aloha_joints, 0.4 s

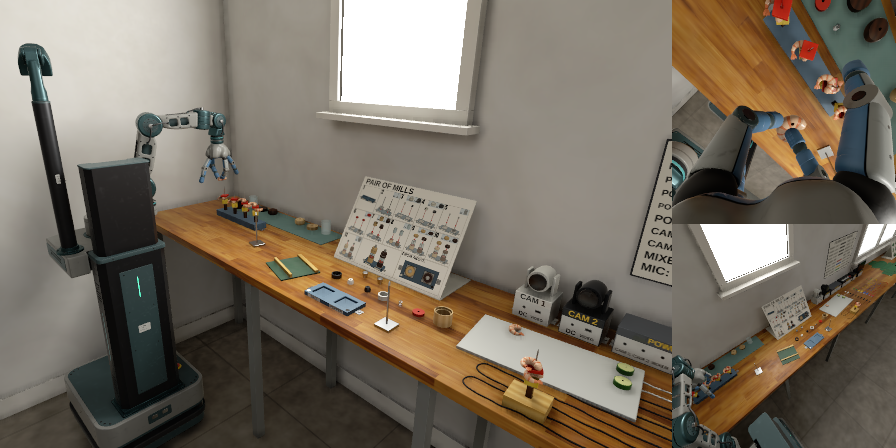R joints 89 17 6 90 -23 82 90, 4 -514 1100, 4 -3 -100, -99 -12 -4, 11, tips 0 -15 157, 102 0 154, 0 15 157, -102 0 153. Torso joints 586. Base. Camera -1753 542 1558, 65 -69 -33, -72 -69 2
[1.557, 0.304, 0.103, 1.571, -0.401, 1.437, 1.565, 0.07, 0.000, -0.015, 0.157, 0.102, 0.000, 0.154, 0.000, 0.015, 0.157, -0.102, 0.000, 0.153, 0.586, 0.000, 0.000, 0.000]

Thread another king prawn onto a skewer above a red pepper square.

[1.558, 0.304, 0.104, 1.570, -0.406, 1.437, 1.568, 0.00, 0.000, -0.010, 0.155, 0.102, 0.000, 0.154, 0.000, 0.008, 0.154, -0.102, 0.000, 0.153, 0.586, 0.056, 0.000, 0.002]
